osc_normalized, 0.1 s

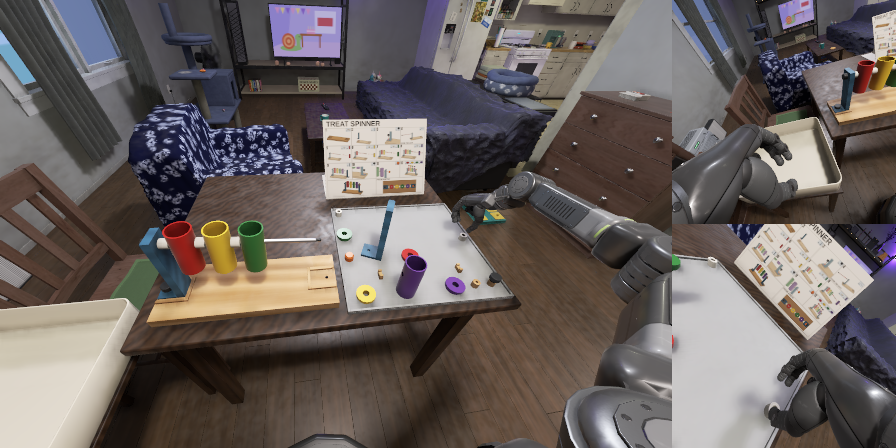R 502 -641 78, -1 1 -100, 100 0 -1, 38, tips 15 20 124, 23 73 125, 6 73 125, -10 40 66, -21 39 60. L 311 523 276, 0 -35 -94, -100 -1 0, 26, tips 15 -26 124, 24 -67 126, 6 -67 126, -10 -41 66, -21 -39 60. Base. Head -21 37. Camera 119 -32 580, 69 -29 -67, -36 -93 3

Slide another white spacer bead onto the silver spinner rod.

[-0.006, -0.010, -0.006, 0.000, 0.000, 0.000, 0.20, 0.000, 0.000, 0.000, 0.000, 0.000, 0.000, 0.000, 0.000, 0.000, 0.000, 0.000, 0.000, 0.000, 0.000, 0.000, 0.000, 0.000, 0.000, 0.000, 0.000, 0.000, 0.46, 0.000, 0.000, 0.000, 0.000, 0.000, 0.000, 0.000, 0.000, 0.000, 0.000, 0.000, 0.000, 0.000, 0.000, 0.000, 0.000, 0.000, 0.000, 0.000, 0.000]
